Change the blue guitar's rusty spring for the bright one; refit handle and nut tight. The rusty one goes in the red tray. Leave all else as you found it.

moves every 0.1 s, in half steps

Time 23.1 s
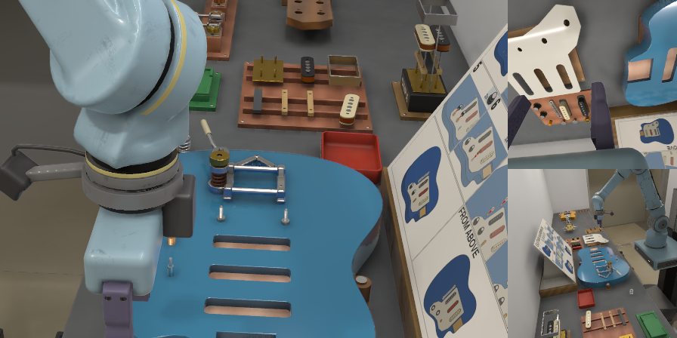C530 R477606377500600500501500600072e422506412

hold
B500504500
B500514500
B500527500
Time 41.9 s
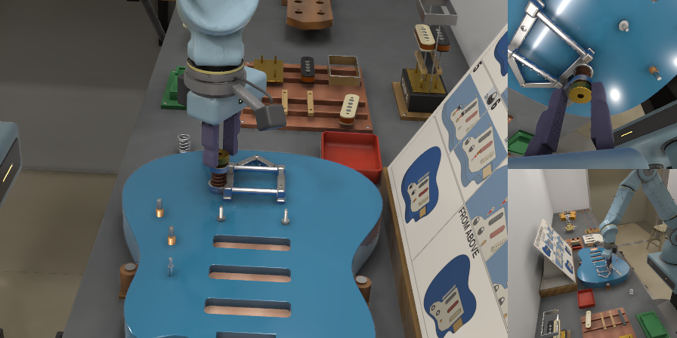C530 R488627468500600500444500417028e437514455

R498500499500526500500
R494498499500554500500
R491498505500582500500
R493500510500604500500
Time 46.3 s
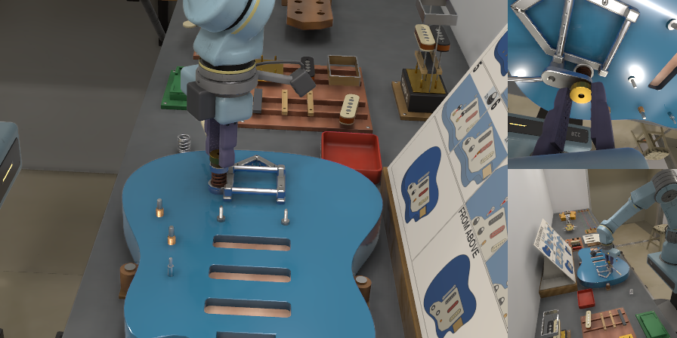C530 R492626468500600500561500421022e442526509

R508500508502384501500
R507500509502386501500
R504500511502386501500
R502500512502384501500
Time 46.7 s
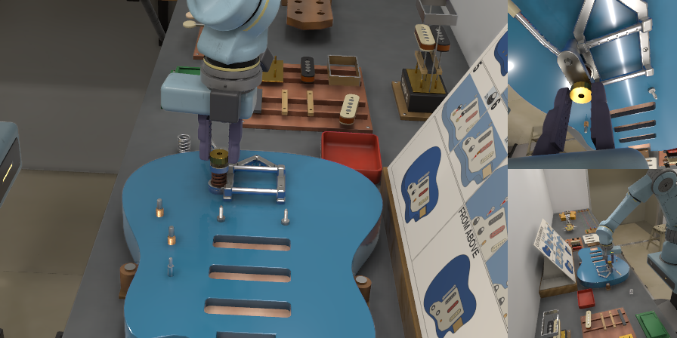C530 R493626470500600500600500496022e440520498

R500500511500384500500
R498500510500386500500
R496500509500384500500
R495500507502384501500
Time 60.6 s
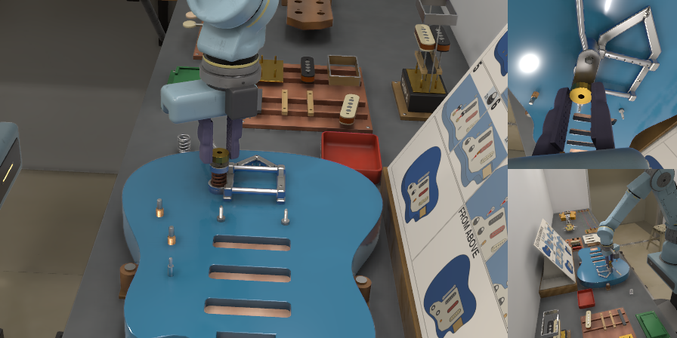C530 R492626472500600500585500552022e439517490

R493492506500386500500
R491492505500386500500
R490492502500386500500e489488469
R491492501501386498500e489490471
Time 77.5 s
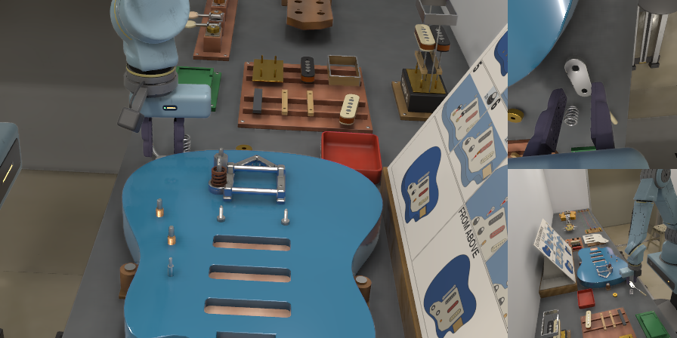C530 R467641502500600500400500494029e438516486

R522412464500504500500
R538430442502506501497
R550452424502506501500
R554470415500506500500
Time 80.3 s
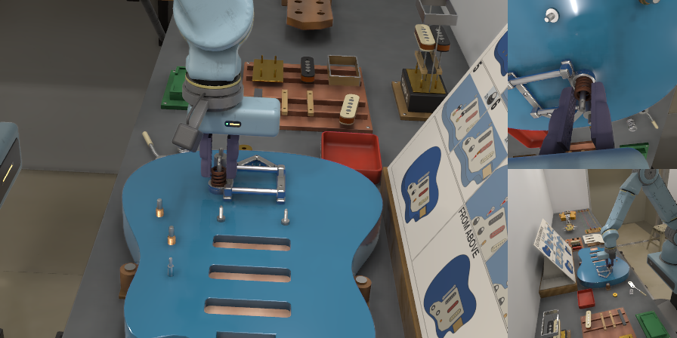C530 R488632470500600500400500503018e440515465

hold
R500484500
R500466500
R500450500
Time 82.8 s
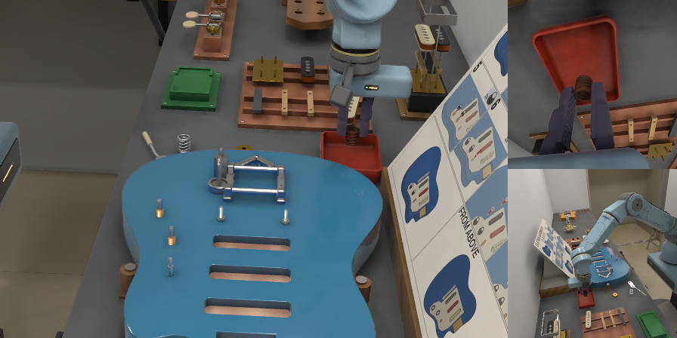C530 R532637509500600500400500503018e467544486

R500532500
R500534500
R500526500
R500518500
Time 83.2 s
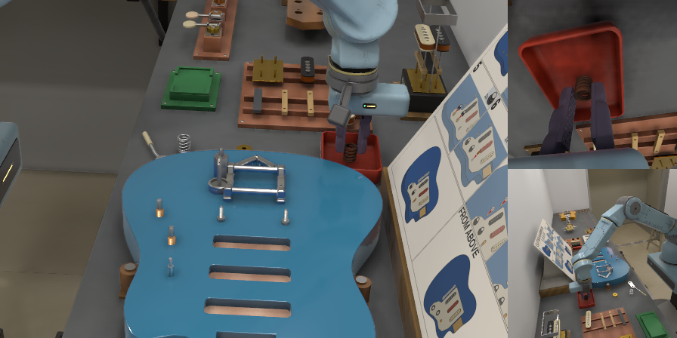C530 R532644509500600500400500503018e469547486

hold
hold
R500506500497500501510
R500506500497500501508
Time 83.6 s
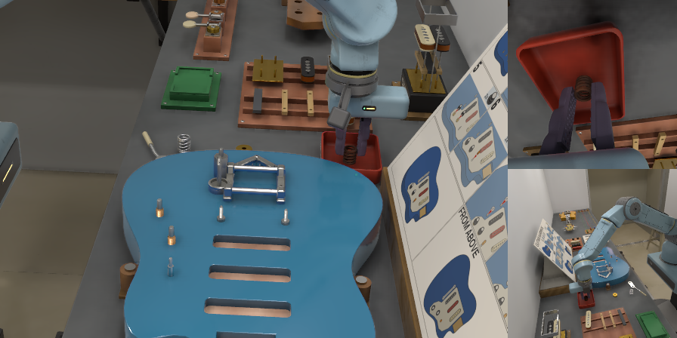C530 R532644509500600500400500503018e470547487

R500506500500500500500
hold
hold
hold
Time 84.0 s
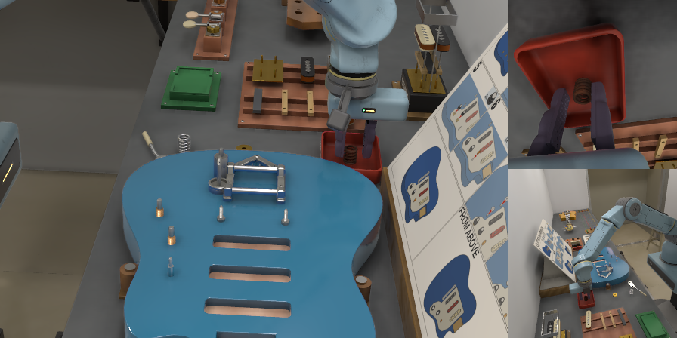C530 R532645509500600500400500503026e470548487

R497484501
R491468501
R468464504
R441470505
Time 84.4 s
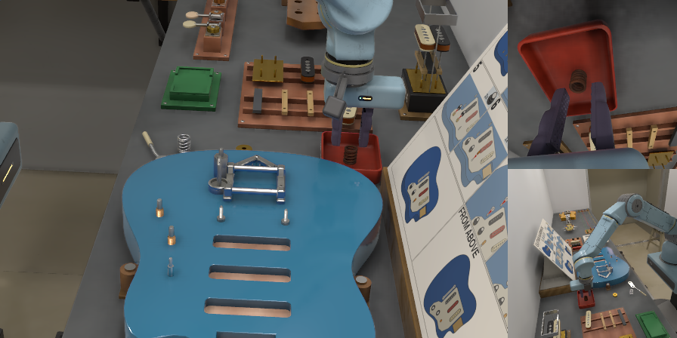C530 R529640510500600500400500503026e467543486

R415480509e450438509
R399492511
R393500511
R393500511
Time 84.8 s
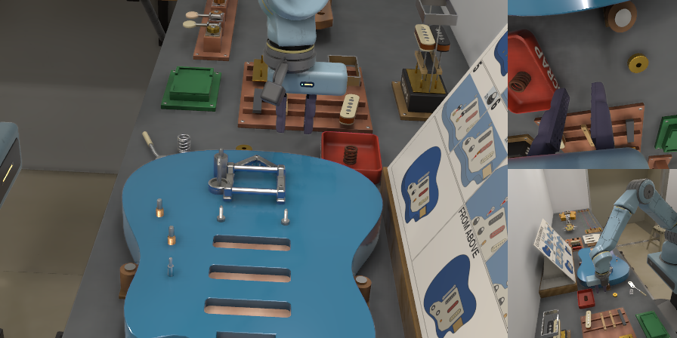C530 R508638512500600500400500503026e455530488

R393500511
R395500511
R393500511
R399500511
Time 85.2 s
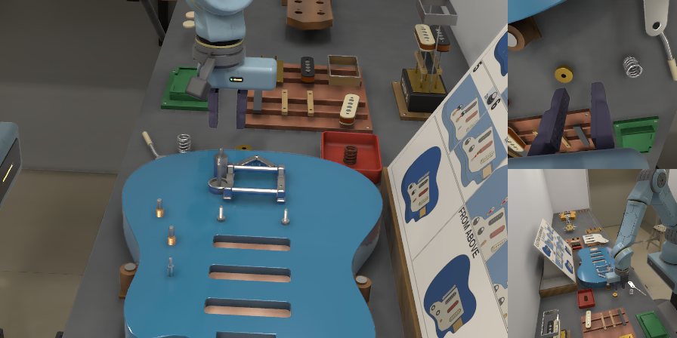C530 R485638514501600500400501503026e444520490

R423500508
R450500505
R475500502
hold
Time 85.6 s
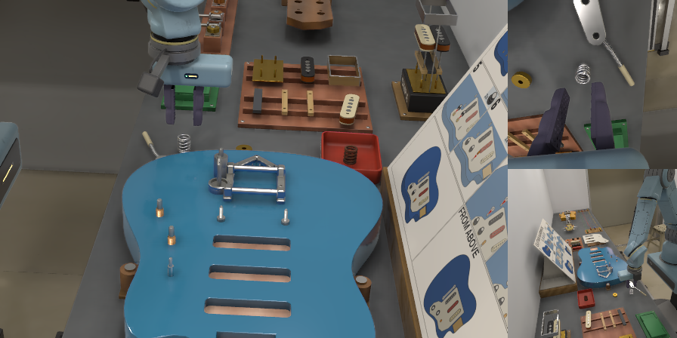C530 R473638515500600500400500503026e438517492

hold
hold
hold
R502516501
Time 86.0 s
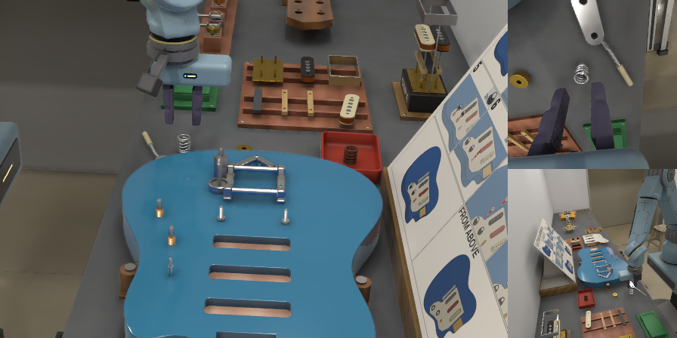C530 R473638515500600500400500503026e438517492

R504532502
R504538502
R503532499
R503518499
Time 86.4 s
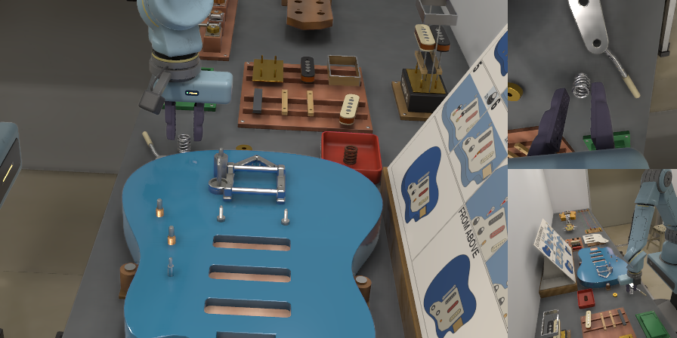C530 R473645515500600500400500503026e443521495

R504506500
R504500500
hold
hold
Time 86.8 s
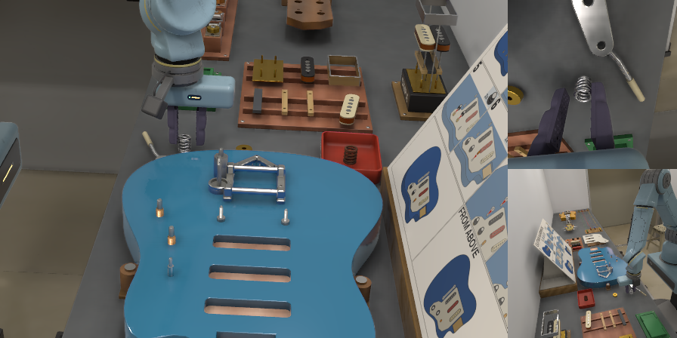C530 R474646515500600500400500503026e444522495

R500500500500500500486
hold
hold
hold
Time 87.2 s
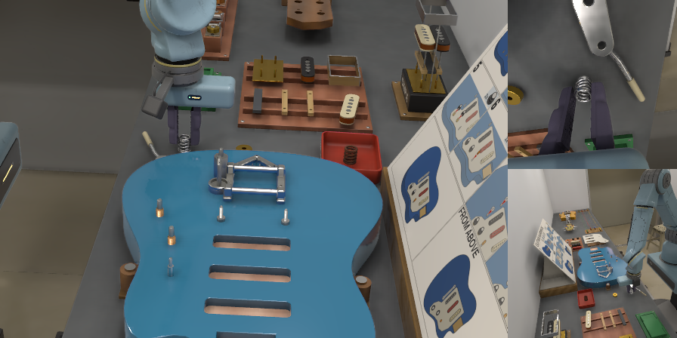C530 R474646515500600500400500503018e444522495

hold
R498500499500500500493
hold
R500500500500500500504
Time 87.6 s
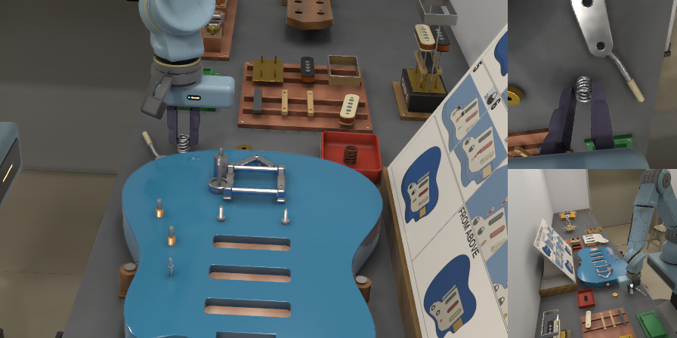C530 R474646515500600500400500503018e444522495

hold
hold
hold
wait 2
R500482500
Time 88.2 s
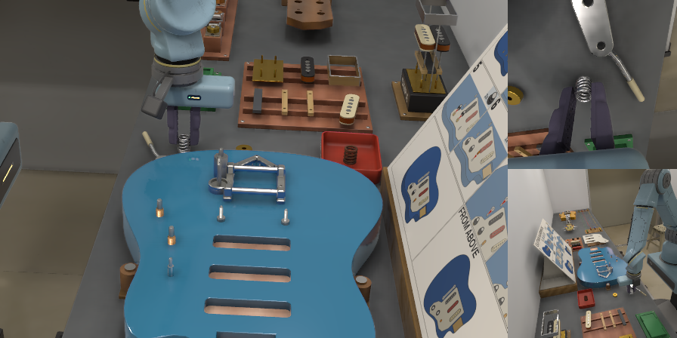C530 R474645515500600500400500503018e444522495

R500462500
R502434494
R505416485
R510414463
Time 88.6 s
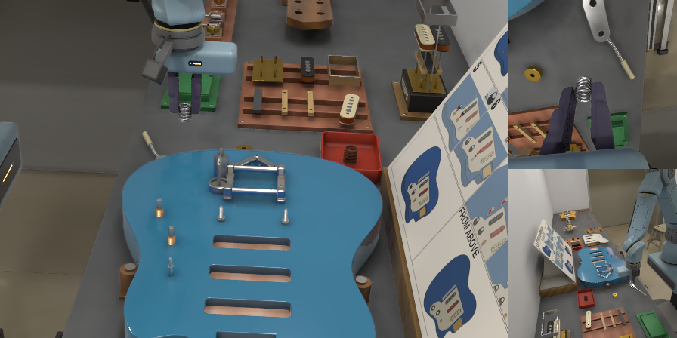C530 R475630513501600500400501503018e436514489

R519426441
R526448420
R529466408
R529482403
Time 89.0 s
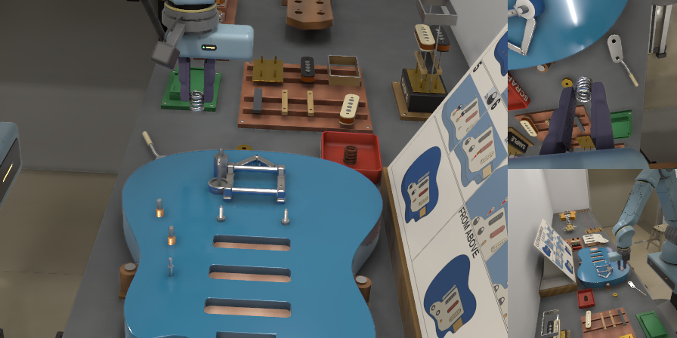C530 R480620495500600500400500503018e429509477

R529492402e502500464
R529498403
R528500410
R523502427
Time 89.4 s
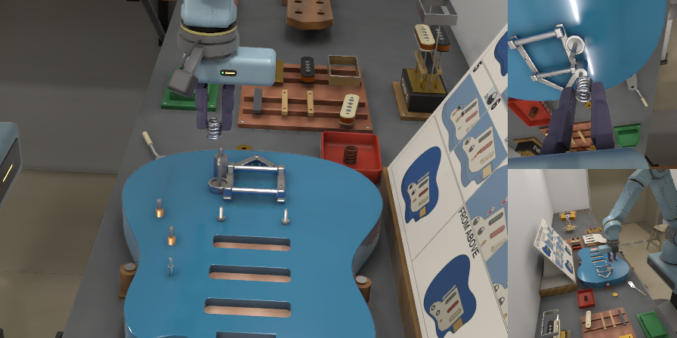C530 R486619474500600500400500503018e430509469

R514500454
R505500478
hold
R502500501
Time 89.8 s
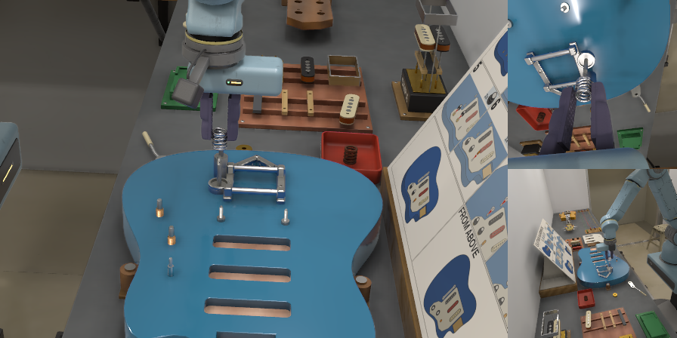C530 R488619470500600500400500503018e431510466

hold
R500502500
R500514500
R500528500
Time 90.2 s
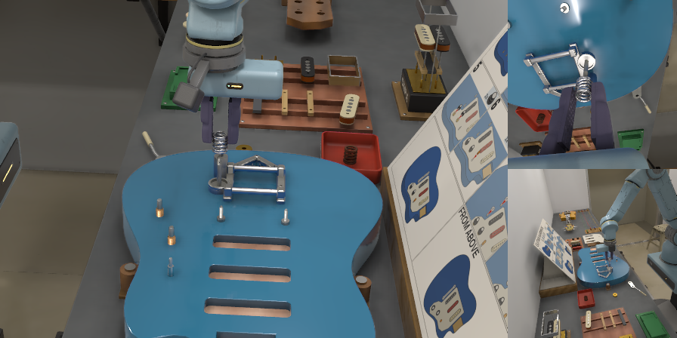C530 R488621470500600500400500503018e432510466

R500542500
R499548502
R499542502
R500528500
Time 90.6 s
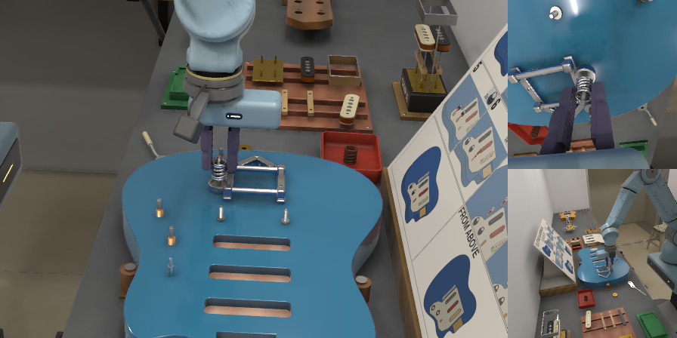C530 R488630470500600500400500503018e438514466

R500518500
R500512500
R500506500
hold
hold
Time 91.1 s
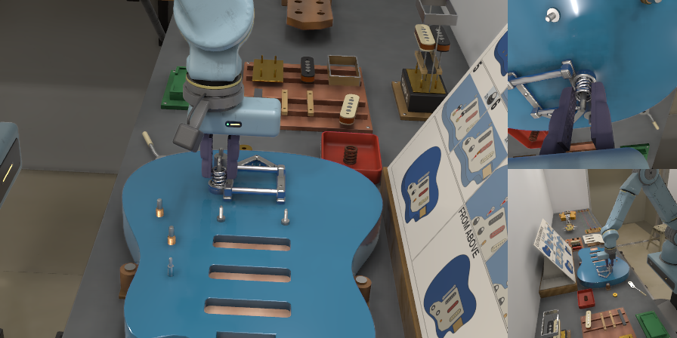C530 R488632470500600500400500503018e440515466

R500502500500498500510
R500502500499498502509
hold
hold
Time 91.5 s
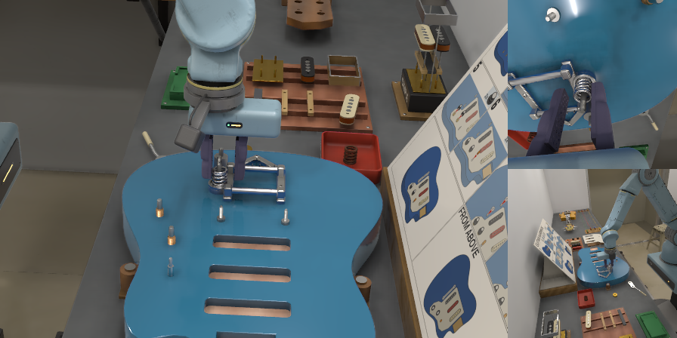C530 R488633470500600499400500502027e441516466

hold
hold
R498486499
R496470500
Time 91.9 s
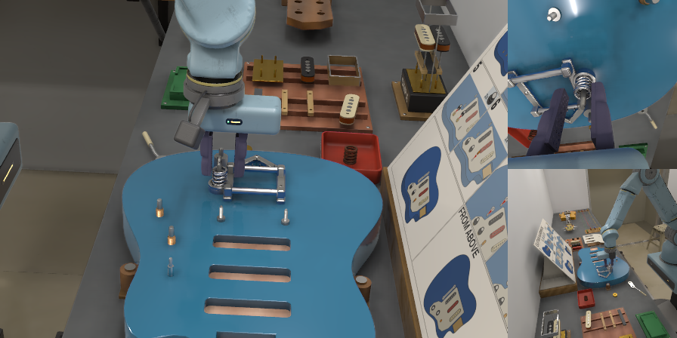C530 R488630470500600499400500502027e440515466

R494458504
R490454513500500500503
R475466537500498500500
R457484564500496500500
